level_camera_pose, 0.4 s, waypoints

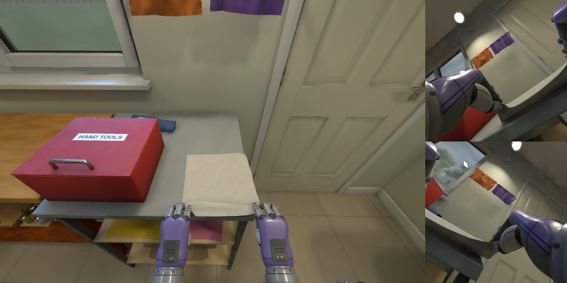R 127 444 209, 1 50 87, 0 -87 50, 0, tips 16 41 125, 21 52 126, 4 48 125, -12 47 122. L -73 443 207, 1 50 87, 0 87 -50, 0, tips 14 -38 126, 21 -48 125, 4 -48 126, -13 -47 122. Base. Head 0 42. Camera 1343, 0 67 74, 100 0 0
R532611302501550587500413550000t500500500i500500500m500500500r500500500 L482611302501550587500587450000t500500500i500500500m500500500r500500500 B500500500 E500500

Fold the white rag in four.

R532603310501564577500423564001t501521491i498485494m501495497r500499500 L481603310501563578500578437000t503477492i499511496m501506497 B499500500
